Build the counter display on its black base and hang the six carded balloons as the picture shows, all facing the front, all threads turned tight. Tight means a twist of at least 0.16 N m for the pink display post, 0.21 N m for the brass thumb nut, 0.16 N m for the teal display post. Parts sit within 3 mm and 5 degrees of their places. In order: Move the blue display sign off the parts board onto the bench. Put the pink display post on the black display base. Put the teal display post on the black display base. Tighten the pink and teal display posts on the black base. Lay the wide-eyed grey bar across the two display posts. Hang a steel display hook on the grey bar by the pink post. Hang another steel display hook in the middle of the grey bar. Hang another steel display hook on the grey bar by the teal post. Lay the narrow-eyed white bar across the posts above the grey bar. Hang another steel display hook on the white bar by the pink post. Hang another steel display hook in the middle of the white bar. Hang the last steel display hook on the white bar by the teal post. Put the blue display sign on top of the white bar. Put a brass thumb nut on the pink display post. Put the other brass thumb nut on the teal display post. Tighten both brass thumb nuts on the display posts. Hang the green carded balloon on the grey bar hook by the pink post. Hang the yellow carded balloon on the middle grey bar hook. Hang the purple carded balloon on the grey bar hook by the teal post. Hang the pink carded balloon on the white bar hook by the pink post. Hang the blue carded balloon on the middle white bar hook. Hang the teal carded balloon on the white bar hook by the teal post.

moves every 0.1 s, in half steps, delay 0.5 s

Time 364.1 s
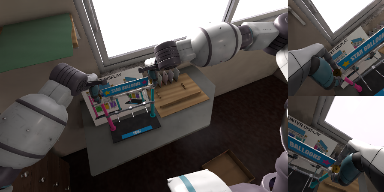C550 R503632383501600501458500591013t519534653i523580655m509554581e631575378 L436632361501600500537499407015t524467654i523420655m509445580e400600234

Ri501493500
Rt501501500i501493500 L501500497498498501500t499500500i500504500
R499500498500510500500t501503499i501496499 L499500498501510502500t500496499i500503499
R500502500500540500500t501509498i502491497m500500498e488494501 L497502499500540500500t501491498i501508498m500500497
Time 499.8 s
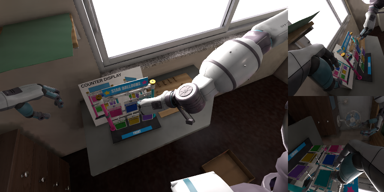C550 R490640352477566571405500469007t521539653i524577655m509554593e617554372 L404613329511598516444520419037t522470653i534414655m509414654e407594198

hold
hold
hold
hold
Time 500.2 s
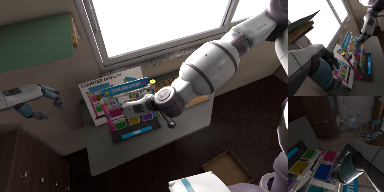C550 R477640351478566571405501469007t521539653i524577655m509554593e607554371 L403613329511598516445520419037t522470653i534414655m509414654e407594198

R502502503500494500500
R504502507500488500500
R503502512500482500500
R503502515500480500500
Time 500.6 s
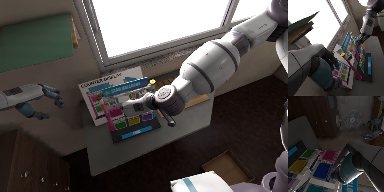C550 R477640351477566571405500469007t521539653i524577655m509554593e607554371 L403613329511598516445520419037t522470653i534414655m509414654e407594198

R500502514
R496502512
R494502509
R496502508
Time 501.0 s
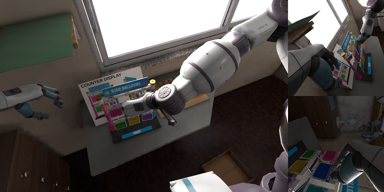C550 R478640352473566570407501464007t521539653i524577655m509554593e611555372 L403613329511598516445520419037t522470653i534414655m509414654e407594198

hold
hold
R500500500
hold
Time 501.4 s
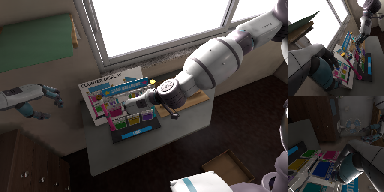C550 R477640355468566568410501457007t521539653i524577655m509554593e614556372 L403613329511598516445520419037t522470653i534414655m509414654e407594198

R500500500500498500500
R500500500e501494497
hold
hold
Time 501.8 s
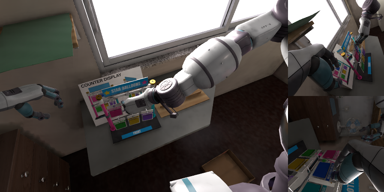C550 R477641356468566568410501457007t521539653i524577655m509554593e614556372 L403613329511598516445520419037t522470653i534414655m509414654e407594198

R496500501500508500500
R494500502500516500500
R491500501500520500500
R492500503500518500500
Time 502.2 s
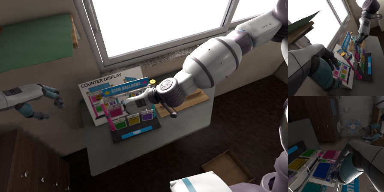C550 R477641356468566567410501456007t521539653i524577655m509554593e614555372 L403613329511598516445520419037t522470653i534414655m509414654e407595198

R496500501500512500500
hold
hold
hold
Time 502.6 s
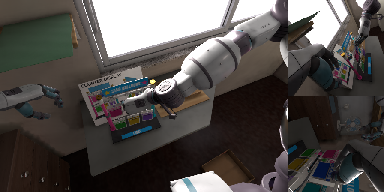C550 R476641356472566570407500463007t521539653i524577655m509554593e610556372 L403613329511598516445520419037t522470653i534414655m509414654e407595198

hold
R499502503
R498502504
hold
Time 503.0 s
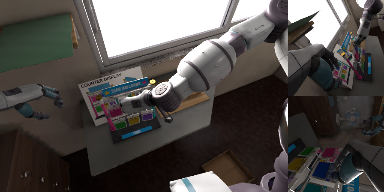C550 R476641356477567571405500469007t521539653i524577655m509554593e608556372 L403613329511598516445520419037t522470653i534414655m509414654e407595198

hold
hold
hold
hold
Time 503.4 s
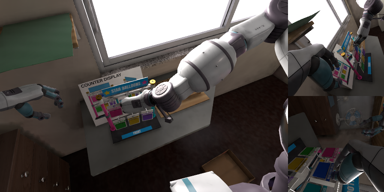C550 R475641357477566571405500469007t521539653i524577655m509554593e608556372 L403613329511598516445520419037t522470653i534414655m509414654e407595198

R499500503
hold
R499500503
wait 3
R507500478e499492498
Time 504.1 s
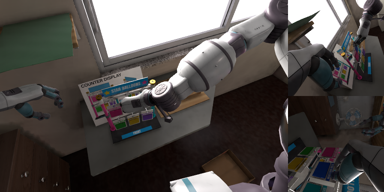C550 R475641357477566571405500469007t521539653i524577655m509554593e608556372 L403613329511598516445520419037t522470653i534414655m509414654e407595198

R513500458e491496497
R507498447e482494495
R489500447e467494494
R446496456e432496485
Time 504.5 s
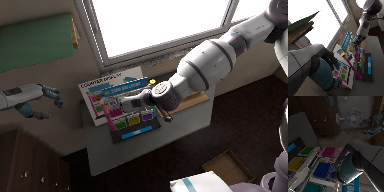C550 R475641357477566571405500469007t521539653i524577655m509554593e608556372 L403613329511598516445520419037t522470653i534414655m509414654e407595198

R410496464500500500500e409498479
R404496480
R425498495e442526493
R458500506e477540508
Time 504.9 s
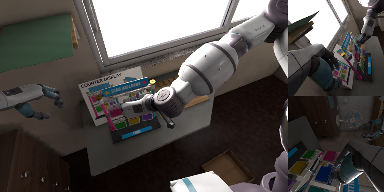C550 R476641348477566571405500469007t521539653i524577655m509554593e604555371 L403613329511598516444520419037t522470653i534414655m509414654e407595198

R487500509e500536514
R501500509e508524512
Re506508506
hold
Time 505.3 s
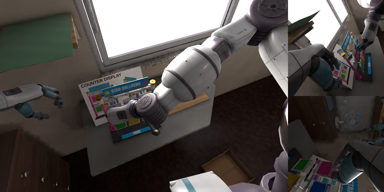C550 R459640343478566571405501470007t521539653i524577655m509554593e588557367 L403613329511598516445520419037t522470653i534414655m509414654e407594198

hold
hold
R500500507500492500500
R501500512500484500500
